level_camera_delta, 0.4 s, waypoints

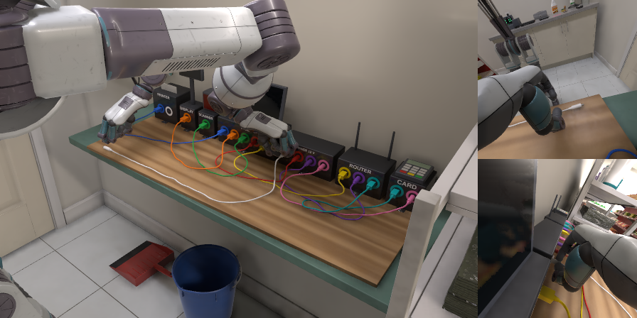R 132 673 1154, 32 95 0, 78 -27 -57, 0, tips 24 45 133, 27 69 136, 9 56 78. L -401 664 1254, -25 96 14, 52 1 86, 14, tips 24 -34 133, 26 -83 135, 9 -54 92. Base. Camera 730, 0 51 86, 100 0 0

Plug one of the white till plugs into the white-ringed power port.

R498501500499500500501t501503498i500496498m500500500 L485520511500500500496t500497500i500504500m500500500
